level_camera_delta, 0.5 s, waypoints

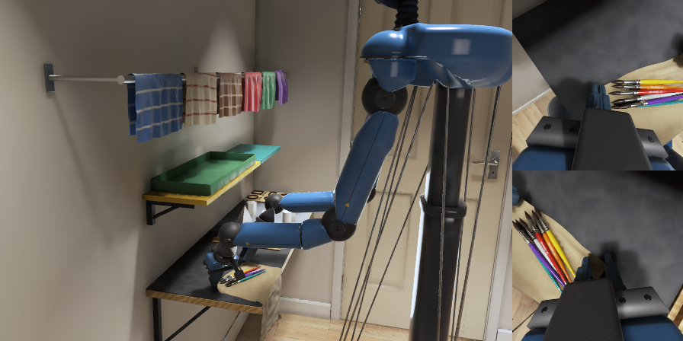R -28 678 1570, -47 86 -18, -35 1 94, 27. L -126 677 1377, -27 86 43, 85 0 53, 2. Base. Camera 1468, 0 22 98, 100 -2 0

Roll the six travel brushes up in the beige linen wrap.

R500509500500500500502 L500500500500500500499
